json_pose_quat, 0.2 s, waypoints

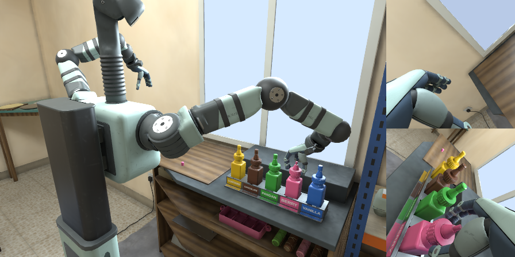R 475 -439 151, 0 0 -100, 38 92 0, 50, tips 13 8 104, 20 70 105, 6 71 105, -8 34 55. L 441 330 394, 0 0 -100, -99 -17 0, 81, tips 13 10 103, 18 -89 104, 3 -89 105, -11 -90 102. Base. Camera -389 -678 593, 73 61 -32, 63 -77 -2
{"right": {"position": [0.475, -0.439, 0.151], "rotation": [0.002, -0.194, -0.981, 0.001], "gripper": 0.050, "thumb": [0.013, 0.008, 0.104], "index": [0.020, 0.070, 0.105], "middle": [0.006, 0.071, 0.105], "ring": [-0.008, 0.034, 0.055]}, "left": {"position": [0.441, 0.330, 0.394], "rotation": [0.001, -0.765, 0.644, 0.001], "gripper": 0.081, "thumb": [0.013, 0.010, 0.103], "index": [0.018, -0.089, 0.104], "middle": [0.003, -0.089, 0.105], "ring": [-0.011, -0.090, 0.102]}, "base": [0.000, 0.000, 0.000]}

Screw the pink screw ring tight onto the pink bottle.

{"right": {"position": [0.475, -0.440, 0.150], "rotation": [0.002, -0.193, -0.981, 0.001], "gripper": 0.042, "thumb": [0.013, 0.013, 0.104], "index": [0.020, 0.066, 0.105], "middle": [0.006, 0.067, 0.105]}}
